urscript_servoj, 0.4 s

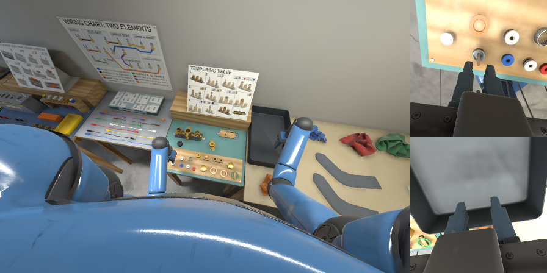R joints 18 20 87 0 -107 -18, 529 -361 142, 0 0 -100, 0 -100 0, 36. L joints 13 -13 114 0 -101 -13, 344 276 75, 0 0 -100, 0 -100 0, 19. Torso joints 758. Base. Head 11 60. Camera 95 12 882, 49 9 -87, 19 -98 0
servoj([0.3119, 0.3477, 1.5155, 0.0001, -1.8662, -0.3113]) # right
rq_move(158) # right
servoj([0.2256, -0.2341, 1.9917, 0.0018, -1.7560, -0.2281]) # left
rq_move(205) # left
set_torso([0.758])
set_base([0.000, 0.000, 0.0000])
set_head([0.1883, 1.0502])

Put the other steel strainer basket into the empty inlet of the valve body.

servoj([0.2227, -0.2341, 1.9533, -0.0007, -1.7193, -0.2253]) # left
set_base([0.000, 0.000, 0.0001])
set_head([0.1865, 1.0500])
